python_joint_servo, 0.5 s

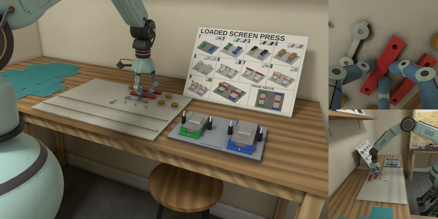R joints 0 53 74 1 45 -1, 598 -1 23, 1 1 -100, 100 0 1, 22, tips 0 -22 147, 14 10 146, -15 10 146. Torso joints 289. Base. Camera -289 -496 424, 83 37 -42, 42 -91 3
arm.servo_j([0.005, 0.932, 1.289, 0.009, 0.794, -0.015])
arm.gripper.move(0.022)
arm.move_thumb(0.000, -0.022, 0.147)
arm.move_index(0.014, 0.010, 0.146)
arm.move_middle(-0.015, 0.010, 0.146)
torso.move(0.289)
base.move(0.000, 0.000, 0.000)

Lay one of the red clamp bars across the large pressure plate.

arm.servo_j([0.005, 0.863, 1.301, 0.008, 0.851, -0.015])
arm.gripper.move(0.007)
arm.move_thumb(0.000, -0.017, 0.145)
arm.move_index(0.011, 0.005, 0.144)
arm.move_middle(-0.013, 0.005, 0.144)
